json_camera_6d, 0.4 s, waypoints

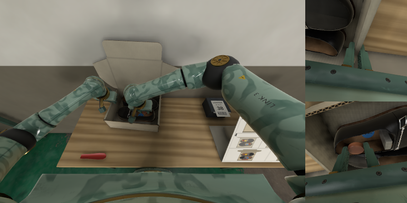R -47 57 594, 12 40 91, -99 -6 15, 34. L -245 1 636, 4 31 95, -99 -8 6, 9. Base. Head 0 53. Camera 1376, 0 -60 -80
{"right": {"position": [-0.047, 0.057, 0.594], "rotation": [-0.111, 0.915, -0.388, -0.987, -0.055, 0.152], "gripper": 0.034}, "left": {"position": [-0.245, 0.001, 0.636], "rotation": [-0.096, 0.948, -0.303, -0.995, -0.080, 0.064], "gripper": 0.009}, "base": [0.000, 0.000, 0.000], "head": [0.000, 0.931]}

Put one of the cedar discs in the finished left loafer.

{"right": {"position": [-0.042, 0.079, 0.635], "rotation": [-0.109, 0.917, -0.385, -0.987, -0.055, 0.148], "gripper": 0.024}, "left": {"position": [-0.245, 0.001, 0.636], "rotation": [-0.097, 0.948, -0.303, -0.995, -0.081, 0.064], "gripper": 0.006}, "base": [0.000, 0.000, 0.000], "head": [0.000, 0.931]}
